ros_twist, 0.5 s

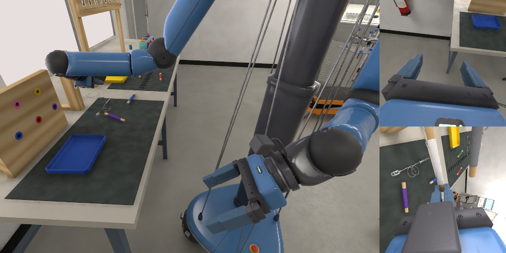R 339 -631 164, -67 -48 -57, -43 -37 82, 11. L 460 66 158, 59 -57 -57, -75 -66 -11, 94. Base. Camera 662 177 489, -62 -54 -57, -68 73 4

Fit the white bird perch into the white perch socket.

right_twist: {linear: {x: 0.010, y: -0.037, z: -0.053}, angular: {x: 0.10, y: 0.09, z: -0.21}}
right_gripper: {position: 0.000}
left_twist: {linear: {x: 0.000, y: 0.000, z: 0.000}, angular: {x: 0.00, y: 0.00, z: 0.00}}
left_gripper: {position: 0.094}
cmd_vel: {linear: {x: 0.000, y: 0.000}, angular: {z: 0.000}}
